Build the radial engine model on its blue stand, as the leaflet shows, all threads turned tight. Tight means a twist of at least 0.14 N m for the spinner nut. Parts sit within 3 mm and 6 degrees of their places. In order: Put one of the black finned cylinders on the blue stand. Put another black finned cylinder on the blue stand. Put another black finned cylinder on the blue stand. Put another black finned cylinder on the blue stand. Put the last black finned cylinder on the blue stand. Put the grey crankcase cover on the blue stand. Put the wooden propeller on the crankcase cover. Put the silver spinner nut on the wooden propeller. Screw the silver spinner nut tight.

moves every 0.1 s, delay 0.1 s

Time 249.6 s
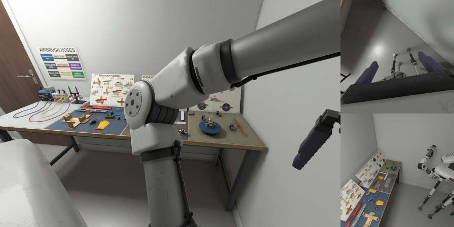C528 R559542275504600508568504427110e489527311 E537529

hold
B502501502
B509504507
B518509514
B527513522
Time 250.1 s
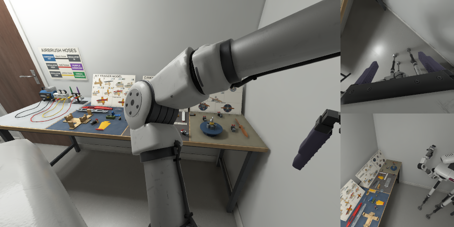C528 R559541275504600508568504427110e490527310 E537529

B534517529
B542521535
B548525540
B553528544
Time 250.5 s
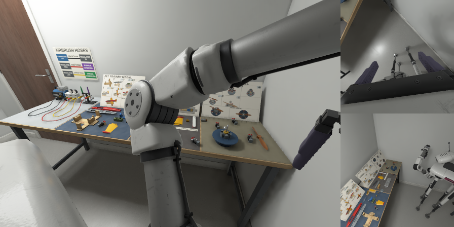C528 R559542275504600508568504427110e490527308 E537529

B557530548
B560531551
B562532552
B562533552
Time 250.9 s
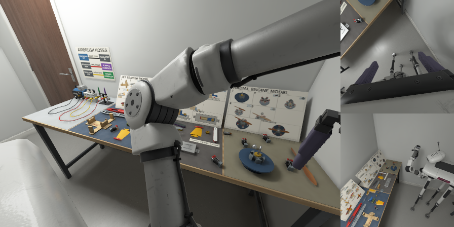C528 R559542275504600508568504427110e489527311 E537529

B561533552
B559531550
B556529547
B552527543
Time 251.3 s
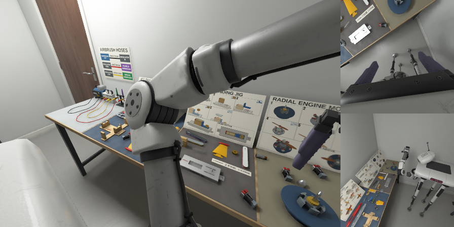C528 R559542275504600508568503427110e491527307 E537529

B546524539
B539520534
B532516527
B524512520
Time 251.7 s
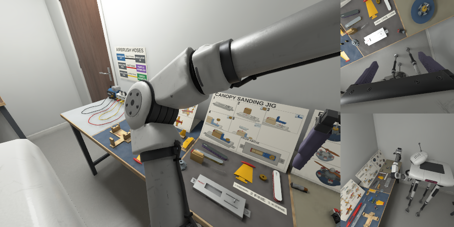C528 R559542275504600508568503427110e490527309 E537529

B516508513
hold
hold
hold
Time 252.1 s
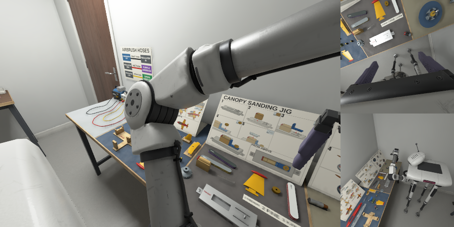C528 R559542275504600508568503427110e489527311 E537529

hold
hold
hold
hold
E494502
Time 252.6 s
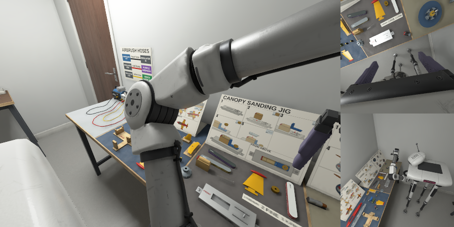C528 R559542275504600508568504427110e489527311 E537529

E472508
E440517
E406527
E380535
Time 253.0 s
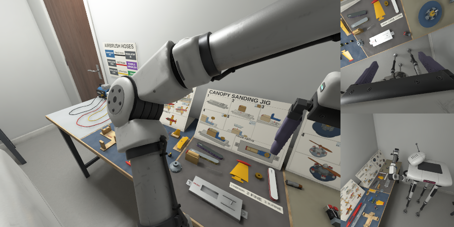C531 R552541284502600509578504437110e478526309 E529531

E369538
E375537
E396530
E431520
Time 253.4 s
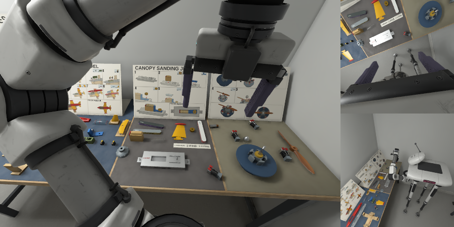C540 R517538304498600509599504485110e440523289 E499540

hold
hold
hold
hold
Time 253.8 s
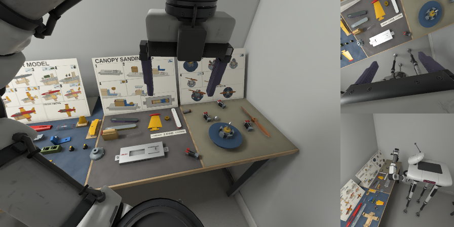C542 R504537307496600508600504503110e431522278 E489543

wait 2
R487505500500497500500e491505490
R473512501500493500460e481512479
R457518502502487499460e472522468
R447523503505481499460e469529460
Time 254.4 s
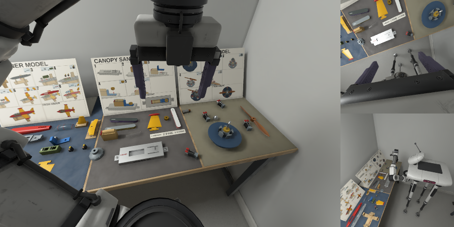C542 R498539307496600508600503508110e427525274 E489543

R440525503508475500500e470532451
R438525503511471501460e479524435
R439525503512468502460e489516425
R440524502511467502467e500509426
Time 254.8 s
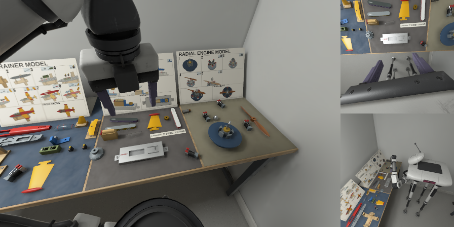C542 R478548308494599515593500536081e416537253 E489543

R441523502509467500500e503511441
R442523502507466498500e503514456
R444523501506465497500e503514467
R446523501505465497500
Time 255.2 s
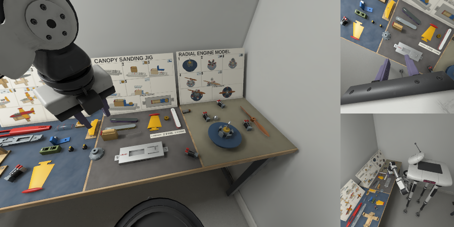C542 R450560309483596524561491579040e416542227 E489543

R447522501505465496500
R448522501506465496500
R448522501507466496500
R447522501507466497500
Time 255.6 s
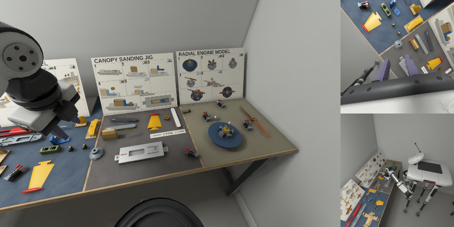C542 R428569310478595520514483597040e417546217 E489543

R446523501508465497500
R446523501507465497500
R446524500504466495500
R447524499499467494500
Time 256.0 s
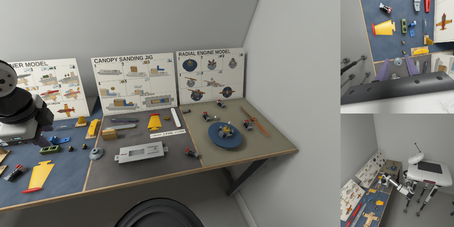C542 R405579310473595517464473590040e418549213 E489543

R449525498493468494500e490498528
R450524497488469495500
R451525497485471496500
R452524497483473497500
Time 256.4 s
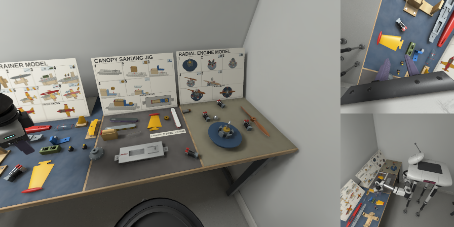C542 R386588309477597501429483569040e414549223 E489543

R455524497484476498500
R460522498487481500500
R469519499491487502500
R479516500495492502500
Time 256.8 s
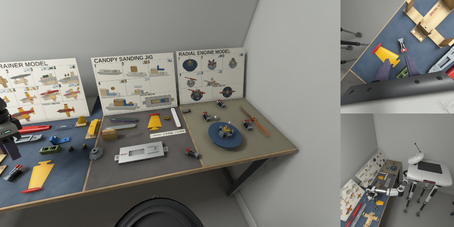C542 R365600307488595470407500537040e410551243 E489543

R488510501498496502500
R495505502
hold
hold
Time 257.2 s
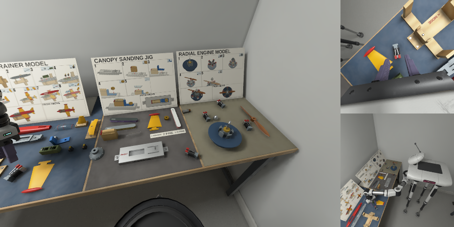C542 R359605307489593465405500530040e409553249 E489543

R500500500
hold
hold
hold
R500508498
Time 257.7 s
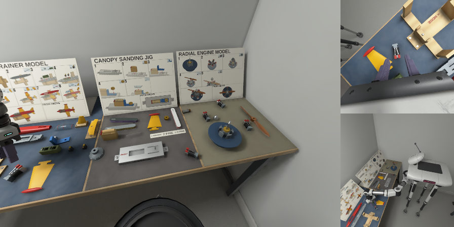C542 R359605307489593465405500530040e409553248 E489543

R500517496
R499525494
R499528493
R499526492
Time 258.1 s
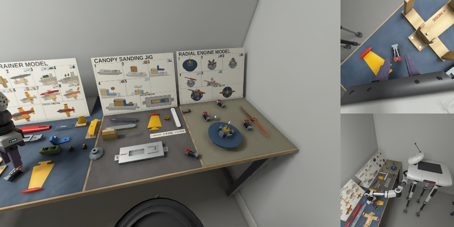C542 R358613305489593465405500530040e408556247 E489543

R498522493
R498515495
R499510497
hold
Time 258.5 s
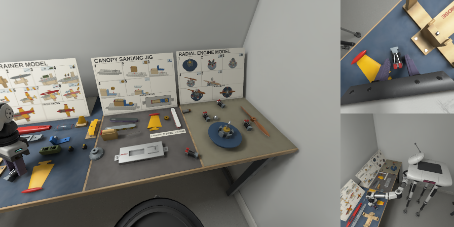C542 R358621303489593465405500530040e407560244 E489543

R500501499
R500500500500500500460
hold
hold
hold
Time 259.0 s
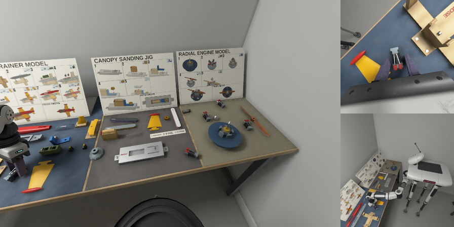C542 R358622302489593465405500530039e407561244 E489543

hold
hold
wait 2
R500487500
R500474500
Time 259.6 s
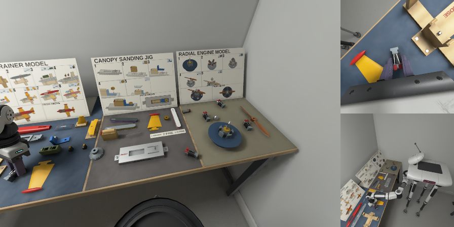C542 R358622302489593465405500530024e407561244 E489543

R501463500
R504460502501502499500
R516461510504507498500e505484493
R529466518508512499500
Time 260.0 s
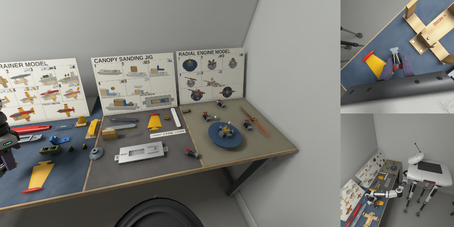C542 R358608303489593466405500531025e409554244 E489543

R541474526514518501500
R549480532519522502500
R553485533521525504500
R554488531519527506500e503511470
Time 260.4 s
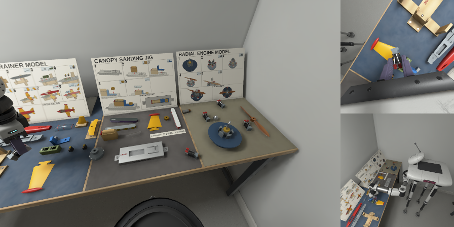C542 R374596313482597487415491553024e411550234 E489543

R557490529515529506500e501513479
R560491528510531506500e500508491
R563493526503532504500
R565495524498533503500
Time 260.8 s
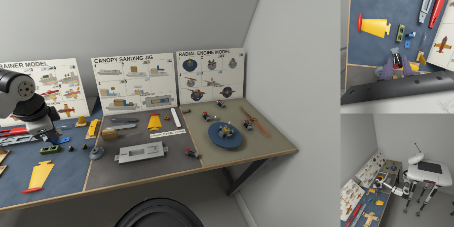C542 R398591325474595518445470578024e412553225 E489543

R566497521495534503500
R565497518495534504500
R565497516495534504500
R564497514496535504500
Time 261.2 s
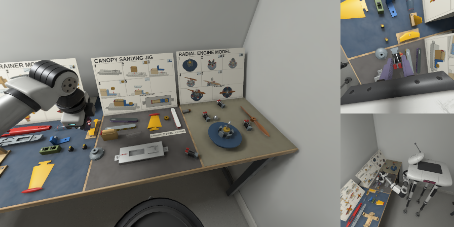C542 R425590333479595525490473596024e411550234 E489543

R564497512496535504500
R563497510497534504500
R564497509497534505500e501497540
R564497507497534505500
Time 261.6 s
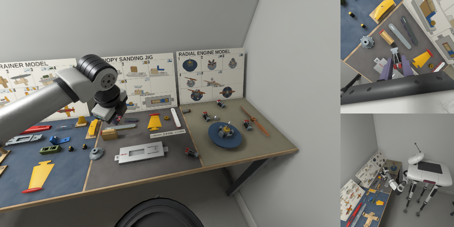C542 R452588338486595528540479589024e411548248 E489543

R565497505498534504500
R566497503499534504500
R567497501499534504500
R568497499499534503500
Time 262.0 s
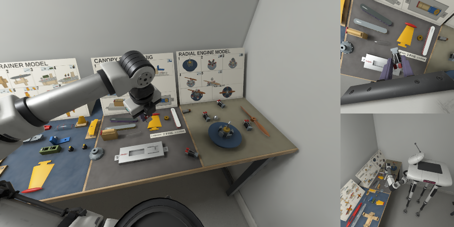C542 R480587341494595530579486559024e414545267 E489543

R568497497499533503500e521502556
R568497495500532502500e525514563
R569498493500530501500e531509559
R568499491500528501500e537498551
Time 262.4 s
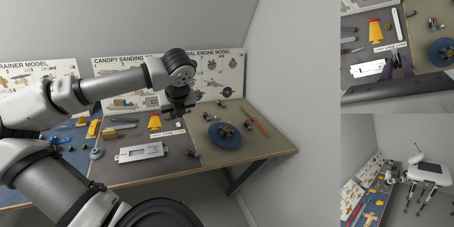C542 R508586339504595530599491515024e423545291 E489543

R567499490502526502500e542492545
R566500489504524502500e547503548
R560501489505519502500e547503542
R551503489506515502500e544497531
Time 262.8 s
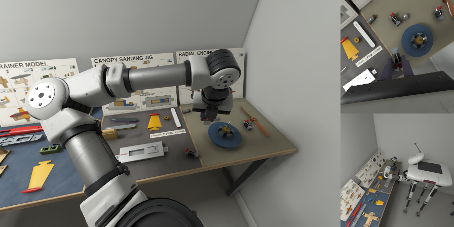C542 R537585335512595529597495476024e441544312 E489543

R538505491505511502500e536501523
R527507494503507501500e528512521
R515506497e516510513
R506504499501501500500e506504505
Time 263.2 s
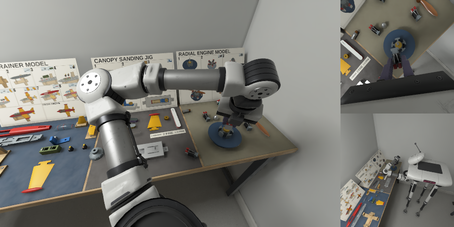C542 R554587331515593532591500459024e457546324 E489543

hold
hold
hold
hold
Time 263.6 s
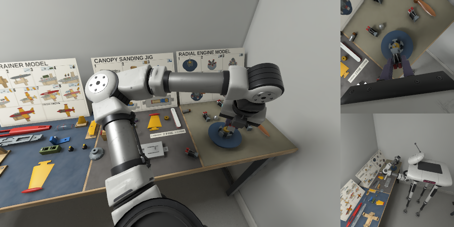C542 R556588331515593533591500458024e458547325 E489543

hold
R499513499501500501500
R498526497502500502500
R498530497503501502500
R499525498504501502500
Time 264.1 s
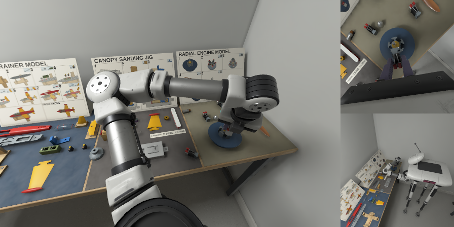C542 R555595330513593535591503458024e459548325 E489543

R499516499
R500507500
R500502500
hold
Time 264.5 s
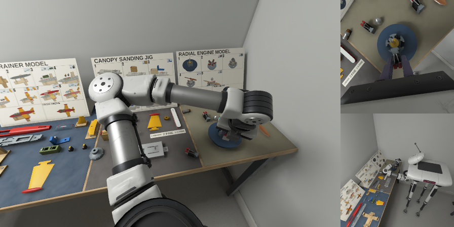C542 R555601330512592537590505458024e459549326 E489543

R500500500
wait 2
R500501500500500501500
R500503500501500502500
R500505500501500502500
R500505500501500502500
